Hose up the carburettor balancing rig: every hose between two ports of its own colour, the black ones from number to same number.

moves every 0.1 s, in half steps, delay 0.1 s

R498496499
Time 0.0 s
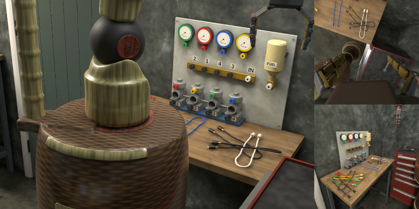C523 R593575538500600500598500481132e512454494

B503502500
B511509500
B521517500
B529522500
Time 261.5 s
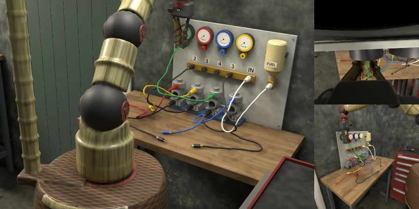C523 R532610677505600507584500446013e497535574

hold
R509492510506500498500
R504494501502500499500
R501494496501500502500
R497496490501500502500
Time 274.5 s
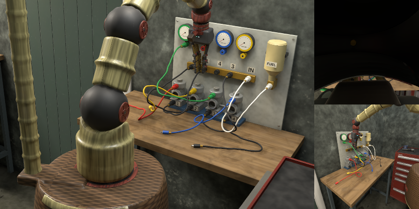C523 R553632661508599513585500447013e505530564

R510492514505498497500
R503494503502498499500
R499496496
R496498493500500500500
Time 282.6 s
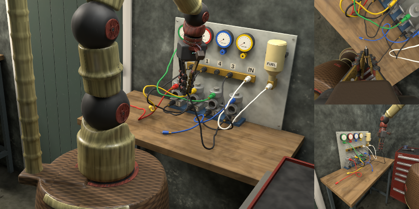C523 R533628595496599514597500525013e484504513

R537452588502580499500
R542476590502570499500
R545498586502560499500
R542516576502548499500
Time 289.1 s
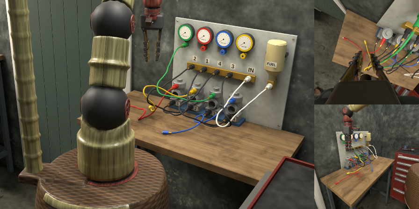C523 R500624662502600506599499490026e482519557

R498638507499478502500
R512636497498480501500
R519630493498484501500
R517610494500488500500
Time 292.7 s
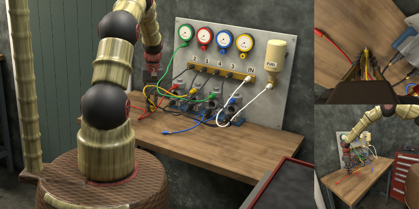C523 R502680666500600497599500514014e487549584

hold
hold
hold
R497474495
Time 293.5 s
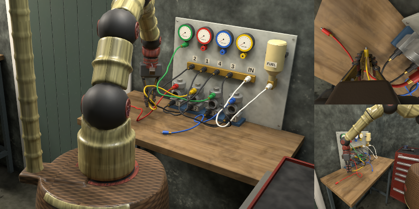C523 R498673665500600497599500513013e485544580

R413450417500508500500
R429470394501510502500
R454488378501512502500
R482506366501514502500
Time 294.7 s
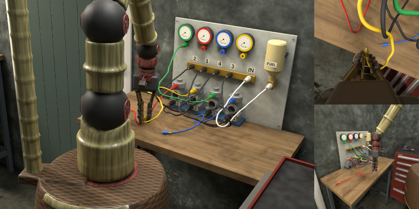C523 R499665603499600502599502487013e482515537

R616440453499518498500
R610418470501516496500
R599402485501516496500
R590392497501516498500
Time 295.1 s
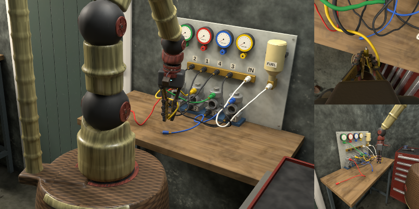C523 R521655593499600504597502476013e487510526

R584384507501516498500
R581382510501516498500
R582382512501516498500
R586390519501516498500
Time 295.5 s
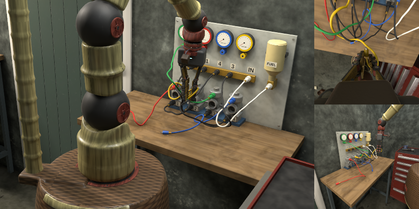C523 R536636593501600506594501467013e487506518

R590400535501514498500
R593420555501512498500
R596442574501512498500
R596464591501512498500
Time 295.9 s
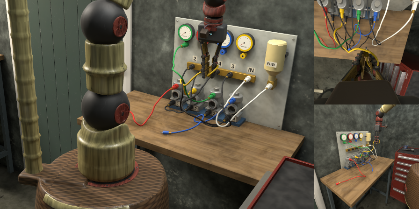C523 R556614599502600507590501457013e492505520

R592482600501512498500
R584492602503510497500
R574496596503508497500
R560498582
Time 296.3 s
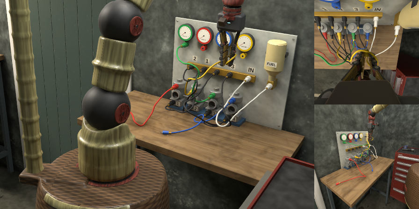C523 R574609619503600506586501450013e506513536

R544500565503502497500
R528500544
R518496530
R511496518
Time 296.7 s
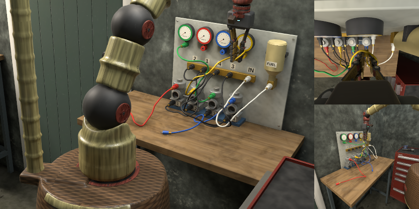C523 R585610633504600507585501448013e515522547

R505496511
R502498506
hold
R498496501
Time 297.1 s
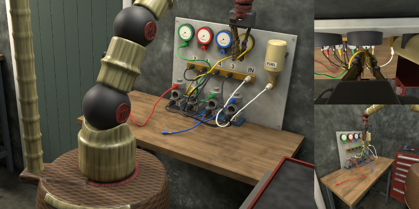C523 R587610636504600508585500448013e517524550

hold
R498496499
hold
hold
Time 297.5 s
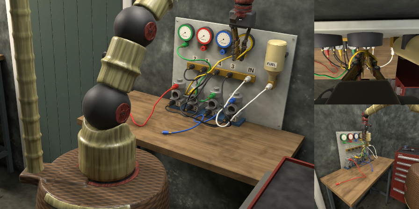C523 R587610636504600508585500448013e517524550

hold
hold
R493496498
hold
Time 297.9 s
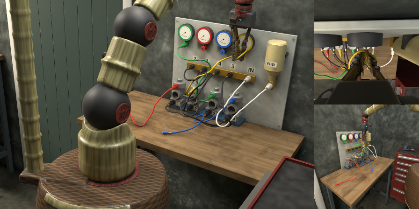C523 R587610636504600508585500448013e517524550

hold
hold
hold
hold
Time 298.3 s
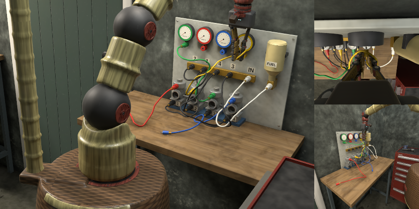C523 R586610636504600508585500448013e517524550

hold
hold
R484492479
R473488459
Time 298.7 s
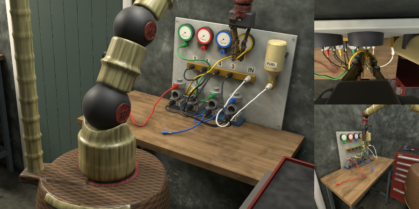C523 R586610636504600508585500448013e517524550

R455482439498500501500
R445476430493500504500
R436474428481502513500
R433472431468502521500
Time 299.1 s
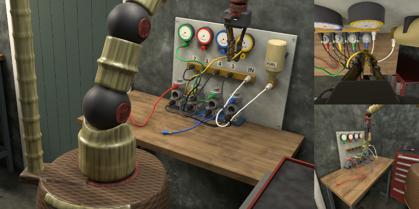C523 R581608628504600507585500448013e510517542

R432470435458500528500
R429468440454500529500
R431468441458500528500
R434470445465500524500
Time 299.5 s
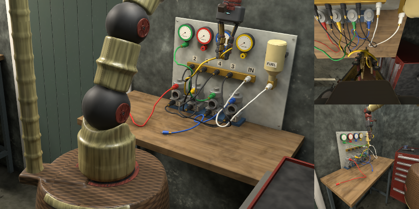C523 R566602613488598483585501447013e509517543

R447474454475500517500
R460478465486500510500
R477486481
hold
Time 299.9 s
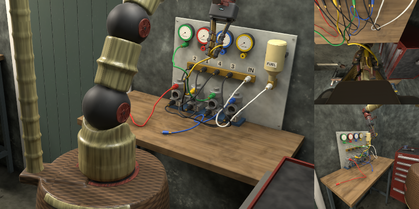C523 R555598604477591466585502447013e508517544

R498498499
hold
hold
hold
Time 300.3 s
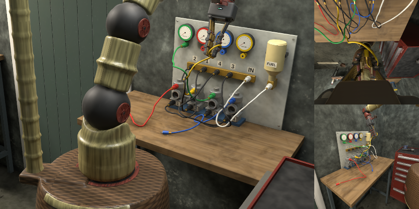C523 R554598603476591465585502447013e508517544

hold
R475486500
R449474503
R422462510499500498500
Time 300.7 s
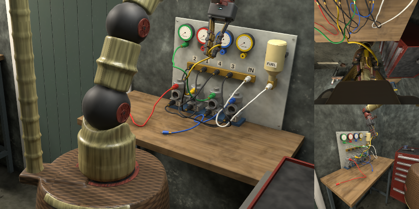C523 R553597603476591465585502447013e507516544

R407458516
R404460527
R406466537
R411472546
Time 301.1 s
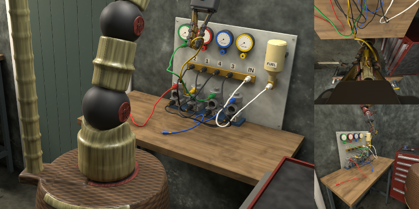C523 R539591606478591465585501447013e499512541

R416476551
R431482545
R451488533
R473492517
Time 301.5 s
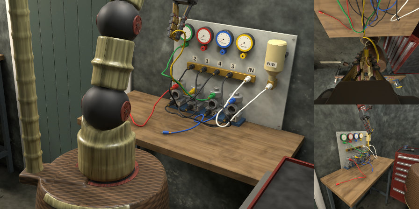C523 R520586617478591465585501448013e493512545

hold
hold
hold
hold
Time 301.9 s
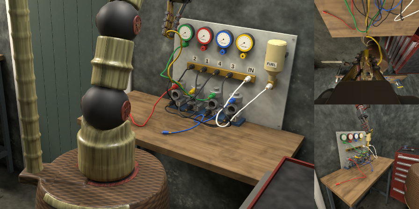C523 R516585619477591465585501447013e492512546

hold
R499498498
R501498498
hold
R501498498
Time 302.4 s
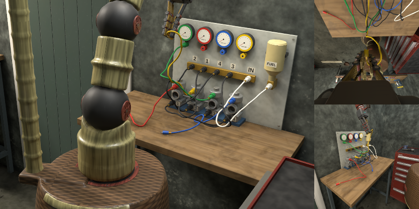C523 R517585619477591465585501447013e492512546

hold
hold
R518496512507500496500
R538496527514500490500
R560496542528500482500
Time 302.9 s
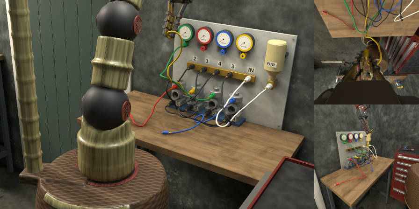C523 R518585620477591466585501447013e493513547

R577500548541500475500
R593502540550500469500
R605508524551500466500
R611514506539500475500
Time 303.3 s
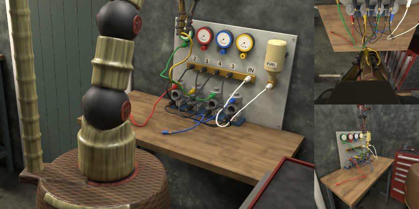C523 R533586630492599489585501447013e493510542

R618522492523500486500
R620530484509500494500
R618536478
R611546475
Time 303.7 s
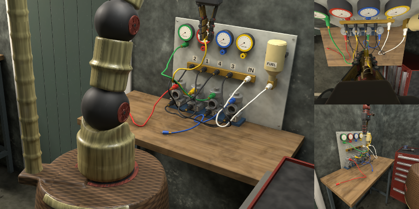C523 R555590629503600508585502448013e497509536

R599556476501500498500
R578570490
R558574508
R543558530
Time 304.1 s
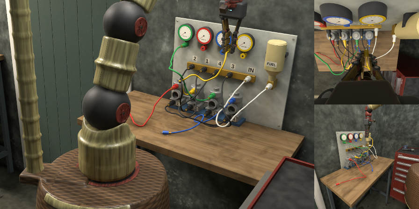C523 R576602626503600508585502448013e508515540

R536532542
R526508539
R517500527
R508494514
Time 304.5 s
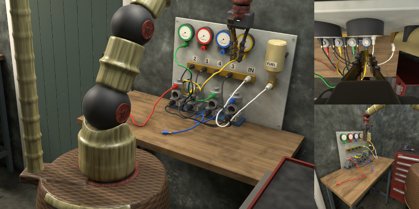C523 R585610633503600507585501447013e515522548

R504494509
R502496506
hold
R498496501
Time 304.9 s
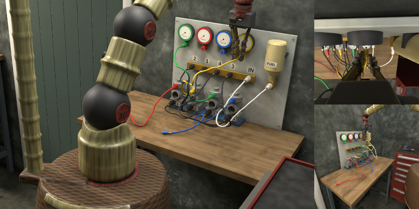C523 R586610636504600508585501447013e517524550

hold
hold
hold
hold
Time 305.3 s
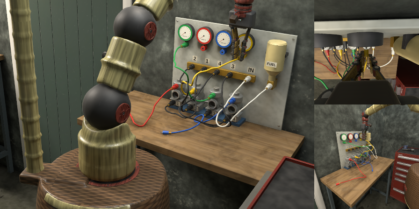C523 R587610636504600508585501447013e517524550

hold
hold
hold
R495496497
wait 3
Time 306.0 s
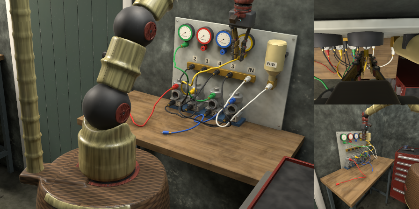C523 R586610636504600508585501447013e517524550

R501496504
R504496509500502500500
R505496513
R508496514
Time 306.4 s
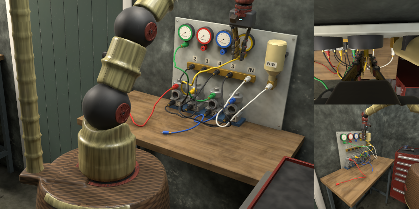C523 R587610637504600508585501447013e518525551

R508494514501500498500
R508492516503500497500
R512492522507500494500
R515492525
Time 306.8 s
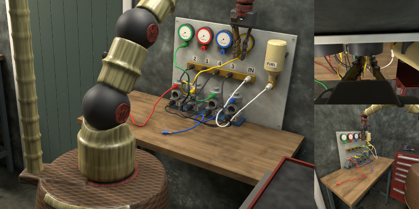C523 R588610639504600507585501447013e519528554

R516492529509500494500
R518492530
R518492530
hold
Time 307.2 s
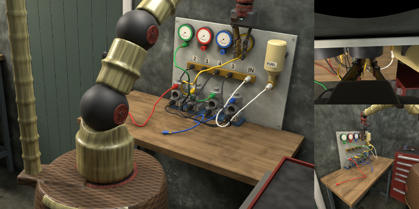C523 R589610640504600507584500447013e521531556

hold
R507492513505500497500
R501494504502500499500
R497494497500500500500
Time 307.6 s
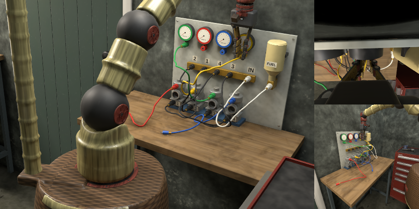C523 R589610640504600507585500447013e521531556

R494496493500500500500
hold
R494496493
hold
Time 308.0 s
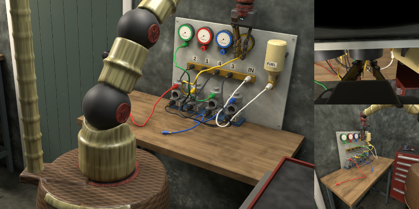C523 R589610640504600507585500447013e520529555

hold
R494496493499500502513
hold
hold
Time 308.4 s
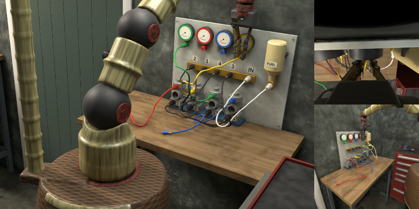C523 R589610640504600507585501447013e520528554

hold
hold
hold
hold
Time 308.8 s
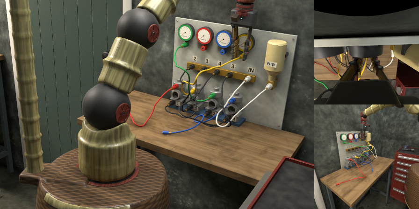C523 R589610640503600506585501447026e520528554

hold
R492484492
R482460478
R460442459501492498500
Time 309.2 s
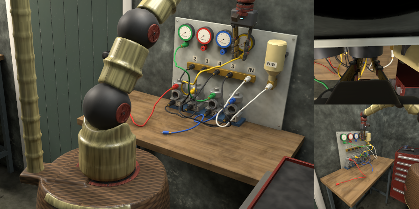C523 R588609639503600506585501447026e520528554

R436436438502478499500
R412446422500462500504
R397454413500450500500
R388474411498438501500
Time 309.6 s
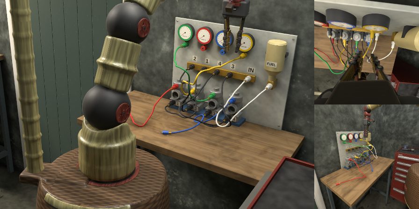C523 R578599629503600508591500458026e509516542

R383488415499430502500
R379512424499426502500
R378534435499422502500
R378554445498418501500e449478455
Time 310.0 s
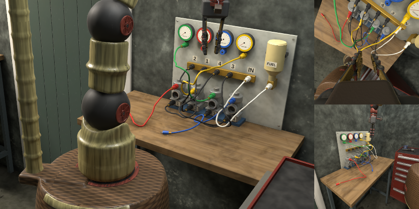C523 R552598611500600509600499509030e493505524

R381568454499416502500
R387578463499414502500
R397592469499416502500
R417606482499418502500
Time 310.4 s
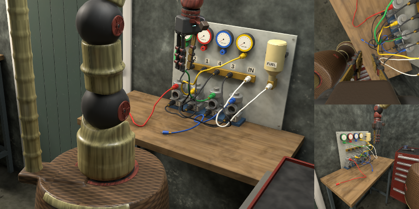C523 R529612602496600506578500563030e483502515

R446622498499420502500
R477632514501424502500
R505636528501430502500
R521632534502438501500
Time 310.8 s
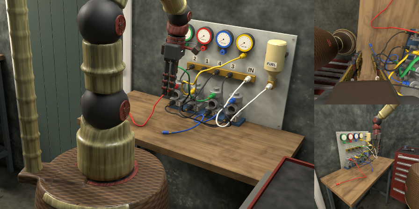C523 R519638603493600502534501594030e485506523

R527624532502448501500
R522606523502462501500
R514584515502476499500
R504558507504488499500
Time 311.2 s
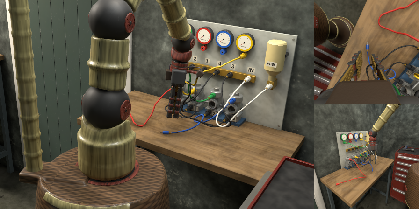C523 R523662609491600499501501600030e495517542

R494536502
R491520498
R492510500
R496504501
